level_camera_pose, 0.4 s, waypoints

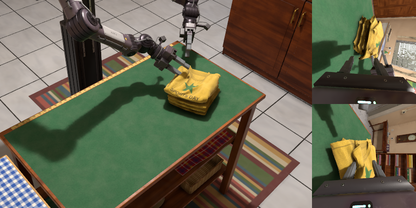R 177 1014 1287, 86 47 -22, 43 -88 -19, 49. L 208 1018 1434, -6 47 -88, -3 -88 -47, 61. Base. Camera 1121, 4 69 72, 100 -6 0
R544754572586547478543412481049 L552755609494547412497412453061 B500500500

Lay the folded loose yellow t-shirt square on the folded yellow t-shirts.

R544755572586546478543411481049
